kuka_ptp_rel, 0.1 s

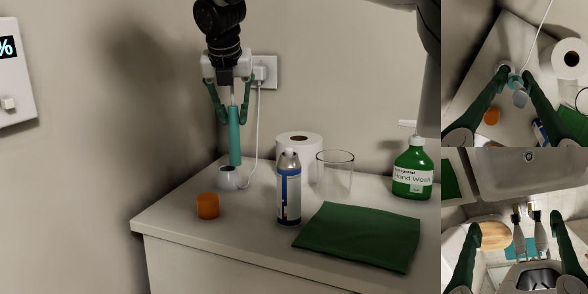R joints 168 -6 -98 89 -76 49 -172, 429 62 391, 0 0 -100, 0 -100 0, 124. L joints -13 123 11 75 -37 18 129, 635 739 172, 39 14 -91, 34 -94 1, 24. Torso joints 429. Camera -144 325 408, 82 47 -33, 48 -87 -6

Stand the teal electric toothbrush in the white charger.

R: PTP_REL {A1 0.00, A2 -0.04, A3 -0.02, A4 -0.05, A5 0.00, A6 0.01, A7 -0.02}
L: PTP_REL {A1 -1.34, A2 0.03, A3 0.22, A4 -1.75, A5 0.73, A6 0.96, A7 -0.48}
L: GRIP(0.0)
